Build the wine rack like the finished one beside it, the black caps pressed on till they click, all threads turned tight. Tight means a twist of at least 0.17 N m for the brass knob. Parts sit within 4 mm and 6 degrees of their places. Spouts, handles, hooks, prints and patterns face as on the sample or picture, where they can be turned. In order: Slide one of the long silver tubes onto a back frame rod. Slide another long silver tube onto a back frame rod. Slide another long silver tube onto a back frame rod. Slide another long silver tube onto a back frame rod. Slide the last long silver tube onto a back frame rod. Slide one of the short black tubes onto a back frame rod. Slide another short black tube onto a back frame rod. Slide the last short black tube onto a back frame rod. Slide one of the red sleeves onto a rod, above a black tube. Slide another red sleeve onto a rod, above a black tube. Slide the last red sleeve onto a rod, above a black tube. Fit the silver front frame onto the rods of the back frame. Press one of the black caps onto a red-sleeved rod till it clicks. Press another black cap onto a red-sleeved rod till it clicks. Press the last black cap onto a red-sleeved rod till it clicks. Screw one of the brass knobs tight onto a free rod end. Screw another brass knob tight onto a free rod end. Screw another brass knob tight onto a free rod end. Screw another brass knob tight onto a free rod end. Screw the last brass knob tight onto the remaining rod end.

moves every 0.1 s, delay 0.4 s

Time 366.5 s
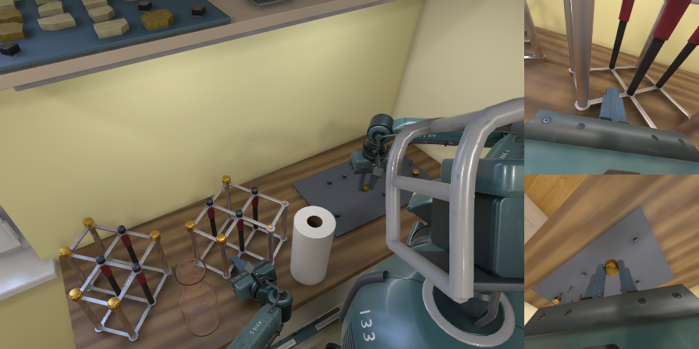C544 R569696439500600500402500479023e635627414 L477723397445529579582500557000e475677293

R450481478500469500500
R450481478500469500500
R450482479499470500500
R450482478499469501500
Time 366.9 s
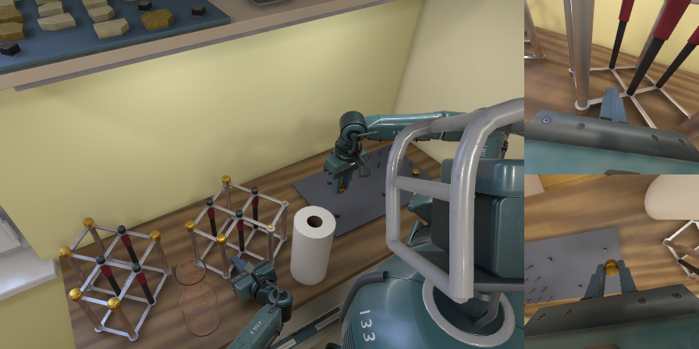C544 R548688431500600499421500438023e619630425 L477723397445529579582500557000e475677293

R452485479500470500500e448498508
R462494484500477500500
R475504490500485500500
R488507495500492501500
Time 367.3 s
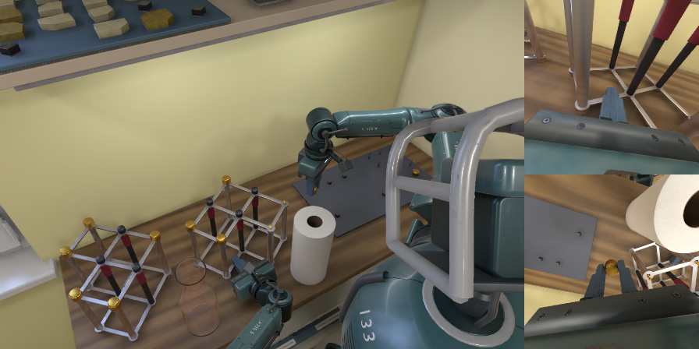C544 R527680422501600499456499410023e597632432 L477723397445529579582500557000e475677293

hold
R499501500500500500500
hold
R500501501
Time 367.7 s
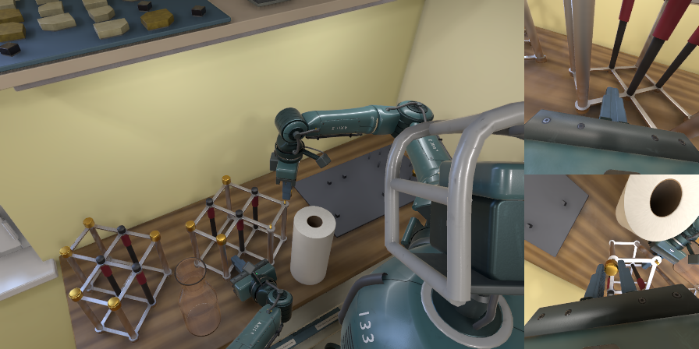C544 R513678417501600499485499401023e585632433 L477723397446529579582500557000e474677293

R501503502
R501504503
R500506503
R499507502
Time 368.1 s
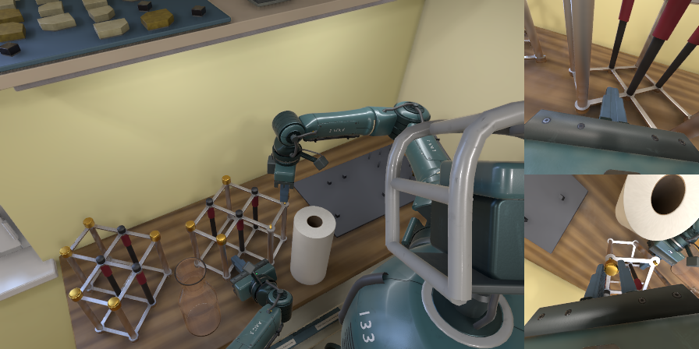C544 R513679416500600499486499401023e585632433 L477723397446529579582500557000e474677293

R499512501
R500515500
R500512500
hold
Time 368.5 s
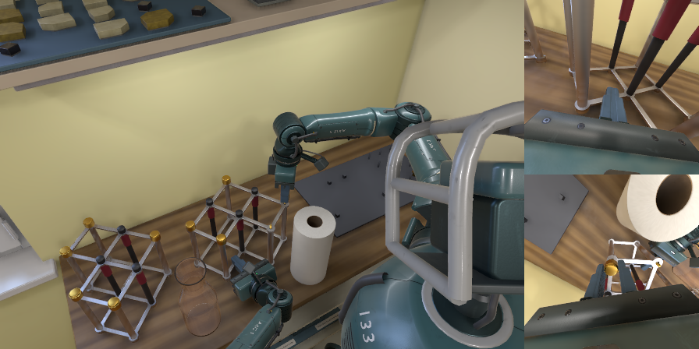C544 R513681417500600499485499401023e585633433 L477723397446529579582500557000e474677293

hold
R500502501500516499500
R500502501500533499500
R500502501500547499500
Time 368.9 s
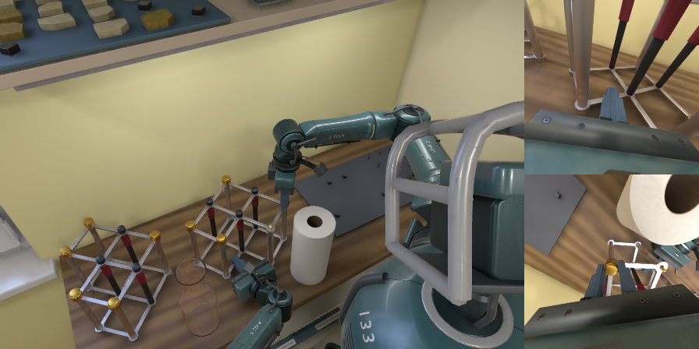C544 R513685417500600500485500401023e586634433 L477723397446529579582500557000e474677293

R500502501500554499500
R500502501499558499500
R500502501499559500500
R500502501499559500500e501498500
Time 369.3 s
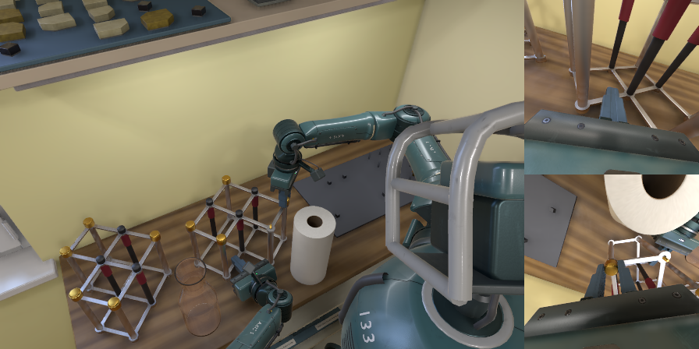C544 R513685417500600500449500414022e585635433 L477723397446529579582500557000e474677293

R499501501499559500500
R499501501499559500500
R499501501499559500500
R499501501499559500500
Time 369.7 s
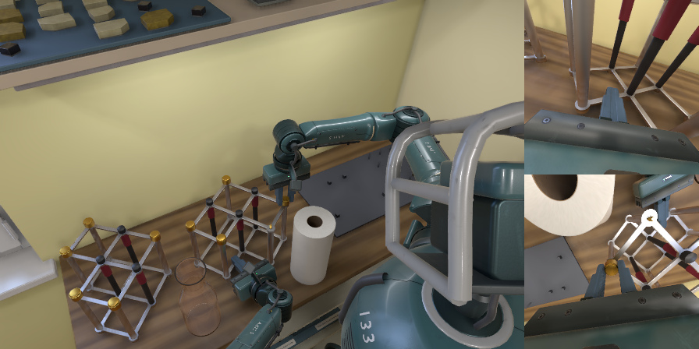C544 R513685417501600500402501480022e585635433 L477723397445529578582500557000e474677293

R499501501500558500500
R499501501500559500500e499498500
R499501501500559501500
R498501501500558501500
